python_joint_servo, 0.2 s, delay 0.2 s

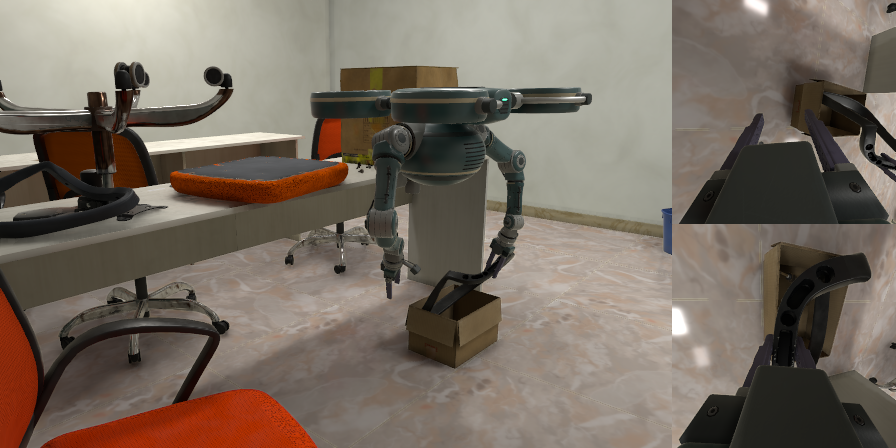R joints -24 66 -73 76 -84 -27 73, 25 -390 364, 34 4 -94, 94 2 34, 29. L joints -21 29 -52 99 -9 -32 84, 135 49 388, 35 -40 -85, 26 -83 50, 60. Torso joints 292. Camera -1031 1351 1075, 72 -64 -25, -67 -74 -1
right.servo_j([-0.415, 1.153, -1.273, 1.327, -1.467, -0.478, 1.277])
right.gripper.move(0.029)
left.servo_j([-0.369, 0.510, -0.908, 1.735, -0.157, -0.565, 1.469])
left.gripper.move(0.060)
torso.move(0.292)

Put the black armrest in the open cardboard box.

right.servo_j([-0.429, 1.162, -1.271, 1.340, -1.474, -0.507, 1.282])
right.gripper.move(0.001)
left.servo_j([-0.371, 0.513, -0.906, 1.746, -0.153, -0.573, 1.464])
torso.move(0.248)
